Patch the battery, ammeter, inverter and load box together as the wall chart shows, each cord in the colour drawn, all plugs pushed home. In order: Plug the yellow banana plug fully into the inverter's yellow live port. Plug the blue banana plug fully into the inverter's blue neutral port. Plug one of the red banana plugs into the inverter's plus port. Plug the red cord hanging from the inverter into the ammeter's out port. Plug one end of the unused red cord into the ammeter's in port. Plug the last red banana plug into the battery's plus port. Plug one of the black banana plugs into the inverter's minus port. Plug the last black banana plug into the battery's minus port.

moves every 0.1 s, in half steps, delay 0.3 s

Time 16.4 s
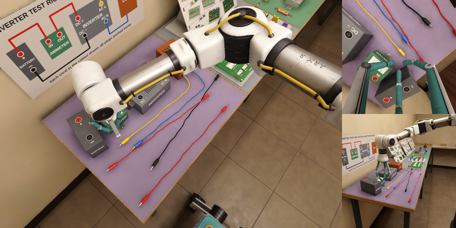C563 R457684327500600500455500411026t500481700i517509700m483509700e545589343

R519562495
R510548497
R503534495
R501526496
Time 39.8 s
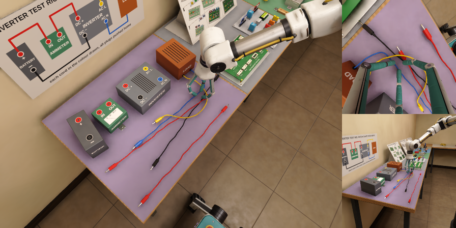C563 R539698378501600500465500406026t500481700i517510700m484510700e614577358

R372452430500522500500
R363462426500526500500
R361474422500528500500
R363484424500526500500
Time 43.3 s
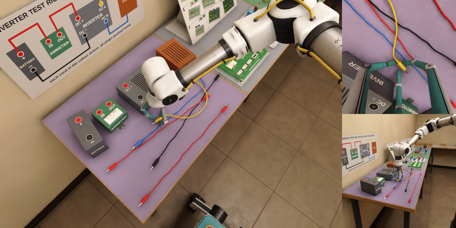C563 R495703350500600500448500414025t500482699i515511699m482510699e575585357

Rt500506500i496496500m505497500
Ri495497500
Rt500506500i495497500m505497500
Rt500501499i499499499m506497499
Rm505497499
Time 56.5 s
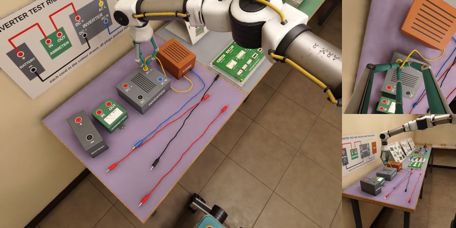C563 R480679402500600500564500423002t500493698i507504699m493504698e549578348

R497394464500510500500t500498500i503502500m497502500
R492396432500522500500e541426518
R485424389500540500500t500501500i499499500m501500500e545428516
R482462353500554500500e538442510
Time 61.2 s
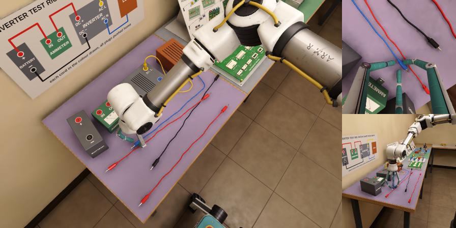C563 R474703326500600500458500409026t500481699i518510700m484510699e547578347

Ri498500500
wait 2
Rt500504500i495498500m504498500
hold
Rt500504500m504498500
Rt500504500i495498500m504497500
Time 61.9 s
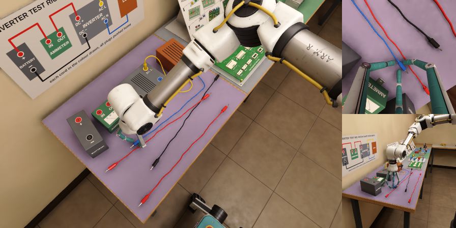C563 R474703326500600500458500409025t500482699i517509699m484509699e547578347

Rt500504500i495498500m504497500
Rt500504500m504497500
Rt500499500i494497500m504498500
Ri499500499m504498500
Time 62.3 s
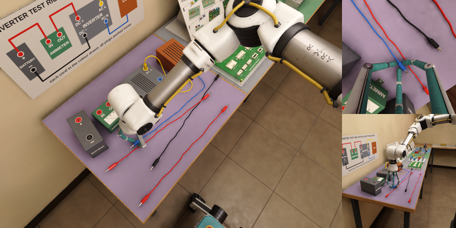C563 R475703326500600500458500409016t500488699i516509700m490506699e547578347

Rt500499500m504498500
Rt500505499i493497498m504498498
Rt500509497i487494496m509495496
Rt500512496i482491494m513493494
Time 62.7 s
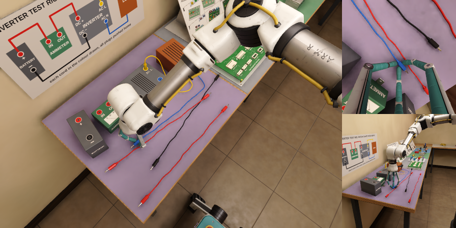C563 R474703326500600500458500409014t500487699i517509700m493504700e547578347

Rt500509497
hold
R500496500i484491495
R500488500
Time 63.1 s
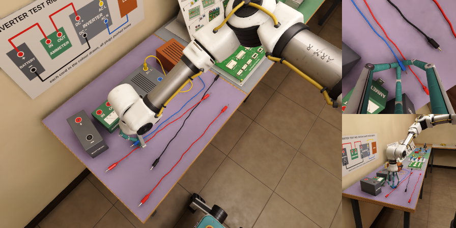C563 R475703326500600500458500409007t500493698i516509699m495501698e547579347

R500472500
R502454500
R507432507507492505500
R515414518516478512500e544440526
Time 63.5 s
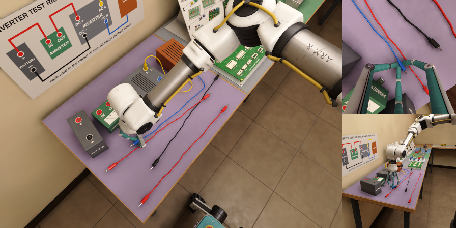C563 R474702326500600500458500409007t500493698i515509699m495501698e548578347

R525410529527464520500e574444535
R532416538536454523500
R537428541540450524500
R535438543544448524500e608522534
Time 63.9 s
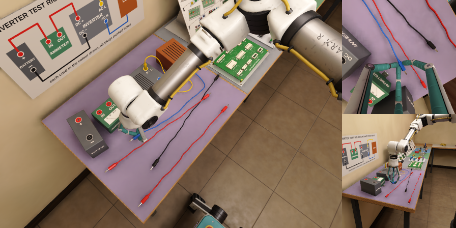C563 R475692329496600505465503407007t500493698i515509699m495501698e551572349

R533448544548448521500e616554531
R535456547551450519500e611560524
R534460550555452518500e603558515
R534466550557452516500e602556509
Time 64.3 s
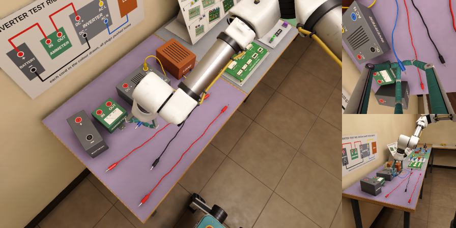C563 R480679339475593526494525403007t500493698i515509699m495501698e571570357

R534472550560454511500e600562503
R534474552562458509500e594564496
R533478556564462509500e588556493
R533482558566464506500e585556487
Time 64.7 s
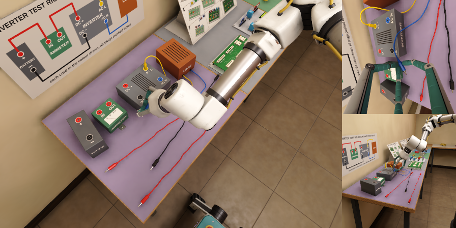C563 R485672349457579544516554418007t500493698i515509700m495501698e587579359

R534486562569466504500e577546486
R534490564569468502500i485490494e574544483
R535496570571472501500e560534485
R534502578573476499500e552536484
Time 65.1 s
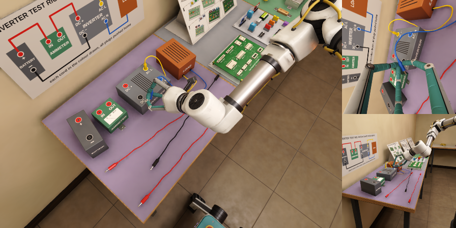C563 R489668360443558559528581448007t500493698i515509699m495501698e601588358

R531514584566480498500e538536484
R525528587556486498500
R518538578540492498500
R505542558524496500500
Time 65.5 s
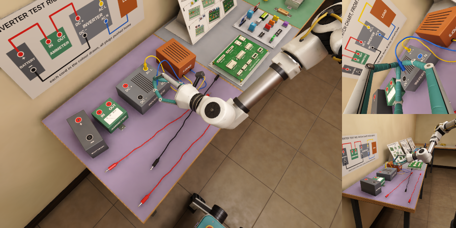C563 R493667372435535567532593483007t500493698i515509699m495501698e608593356

R497534535
R496522515
hold
R500500500
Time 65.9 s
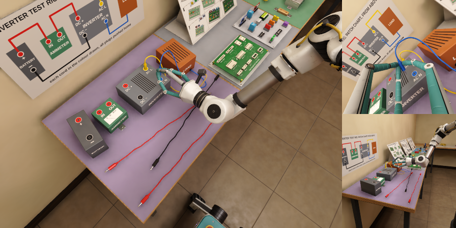C563 R495673386431519570533594506007t500493698i515509699m495501698e608599354

hold
Ri486489494m511497495
hold
hold
R504502501506496485500
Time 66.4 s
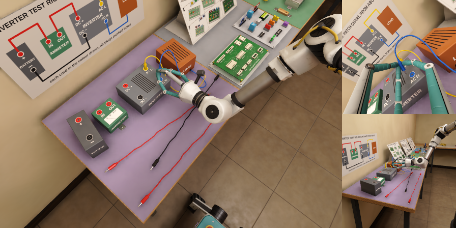C563 R495674387431519570533594507007t500493698i515509699m495501698e608600354

R509506507514492472500
R505510507517492467500
R498512502514492472500e506500499
R490512498513494476500e500506498
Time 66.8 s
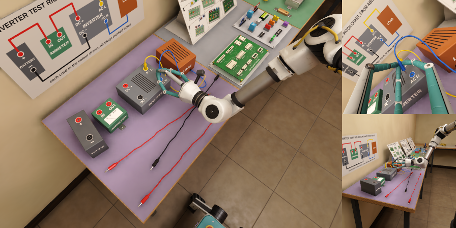C563 R495675387431521570536593508007t500492698i515508699m495501698e608599355

R487510496511494478500i485490494m510498496
R490510498508496485500
R494510499
R503510491499498494500
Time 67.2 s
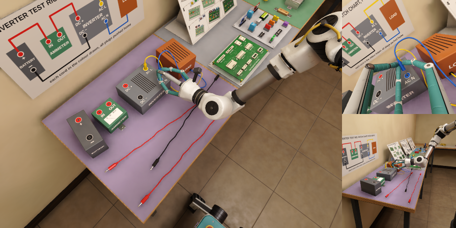C563 R495677388432525569549585517007t500492698i515508699m495501698e608598355

R510508484495500495500
R512502484495500495500
Ri484492495m511496496
hold
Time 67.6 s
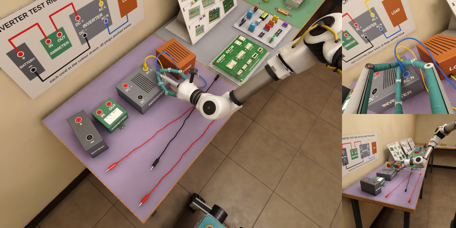C563 R494680388433528568555581521007t500493698i515508699m495501698e608599355

hold
hold
R499504496495500497500t500511495i479489491m515493493
R500508498493500493500t500512495i477488490m516492492
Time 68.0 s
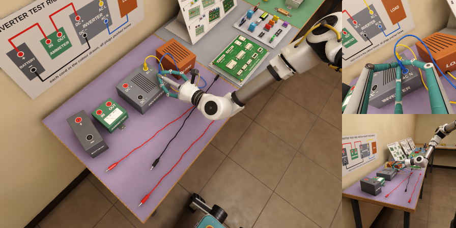C563 R495680386433531568556580519007t500492698i515508700m496500698e608598355

R500510498491500491500t500513495m516493492
R502512498488500490500
R502514498488500490500i477490491m516494493
R502514498491500491500
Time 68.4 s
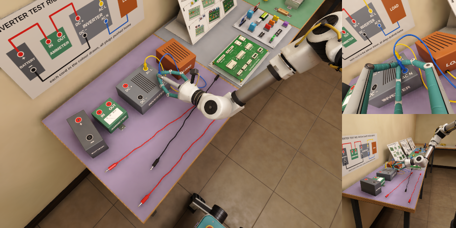C563 R495681386434533567557580518006t500492698i515506699m496499697e608598355

R501512496493500493500
hold
hold
hold
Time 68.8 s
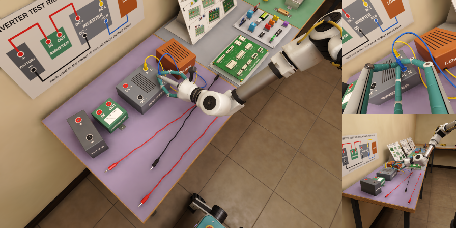C563 R496683386436540565562577513007t500492698i517502699m496499697e609596355

R500500498495500497500t500513495i476492491
R500492500489502494500t500507497i481495494m509498496
R497482505471506484500t500497500i492501498m497505500
R495472509451510473500t500490502i499505500m489510502
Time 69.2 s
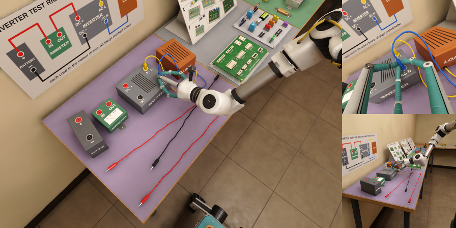C563 R496683386436541565563577513007t500492698i518502699m496499697e609596355

R494466511442512466500t500489502i499506500m488510502e495406521
R491464509440512465500t500490502i500506500m490508502
R491468505440514465500t500497500m496502501
R491470505442516464500i500501500
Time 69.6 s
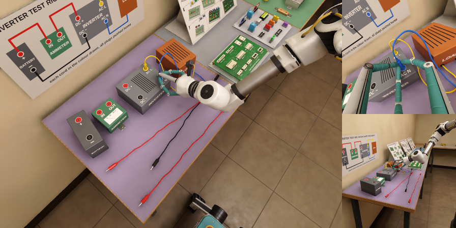C563 R496682387444559558571571497016t500485699i516506699m489506698e610587358

R491472507446518462500t500502500e427430511
R491474507447520459500e422456504
R493478505445520458500m501500500e411484501
R491482505443522454500e388500495
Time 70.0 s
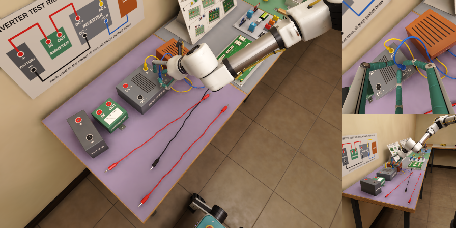C563 R495679388463585538582549471027t500480699i516510699m483510699e600571360

R490490501443520456500
R489490494459514468500
hold
hold
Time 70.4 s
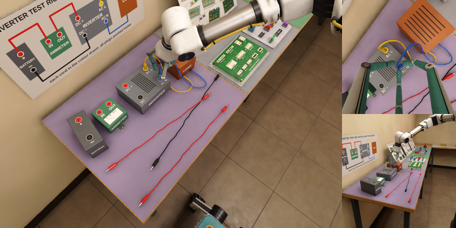C563 R496677390485597517585521452025t500481700i516510699m484510699e589569360

hold
hold
R500498498500500500500t500501500
R499498496t500505500i497498500m504497500
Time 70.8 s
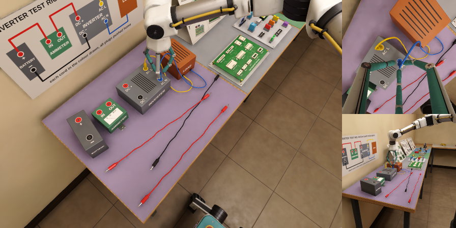C563 R496676388500600500584500445025t500481700i516510699m484510699e577570358

hold
Rt500505500i496498500m504497500
Rt500505500i496498500m504498500
Rt500505500i497498500m504498500
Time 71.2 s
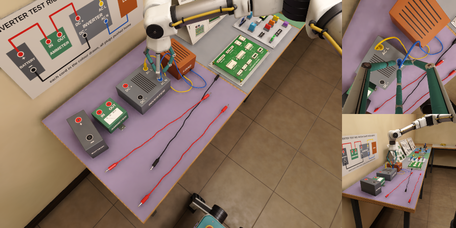C563 R495676388500600500584500446020t500485700i515509699m486508700e577570358

Rt500505500i497497500m504498500
Rt500505500i497498500m504498500
Rt500505500i496498500m504498500
Rt500500499i501500500m504498500
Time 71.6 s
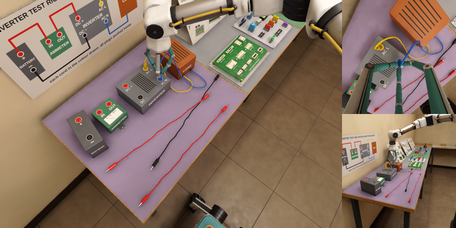C563 R495677388500600500584500445010t500490700i511507699m490506699e577570358

Rt500502499i499499499m501499499
Rt500511496i488492495m512493495
Rt500519493i478487490m520488490
Rt500517494i479488491
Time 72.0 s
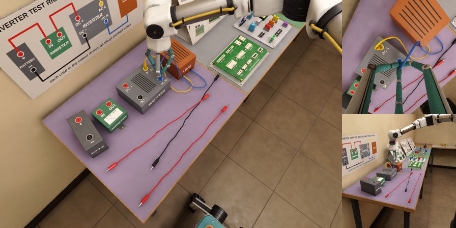C563 R495676388500600500584500446004t500493700i510506700m494504700e577570358

Ri480488491
R502504498t500515494m518490491
R502514498
R502524498
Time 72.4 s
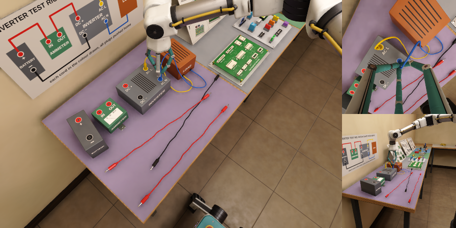C563 R495677388500600500584500445000t500496699i509506699m496502699e577570358

R501534496t500517493i477486490m521488490
R504540497t500519492i475484488m523487489
R504546497t500521490i472483486m525486487
R504542497
